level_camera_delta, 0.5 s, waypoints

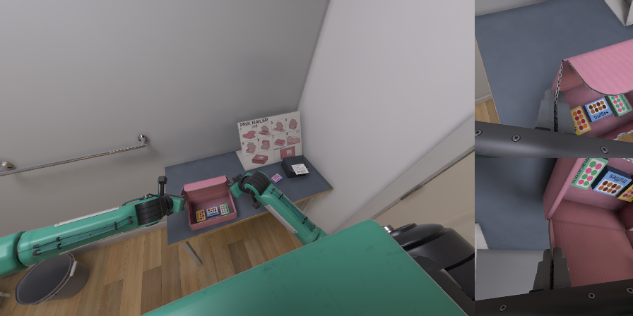R -25 623 430, -47 73 49, -70 3 -71, 2. L -247 624 365, 14 74 66, 98 2 -22, 2. Base. Camera 1556, 0 72 70, 100 0 0

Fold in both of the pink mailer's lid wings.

R493523465539563529498 L528525475549437497498 B500500500
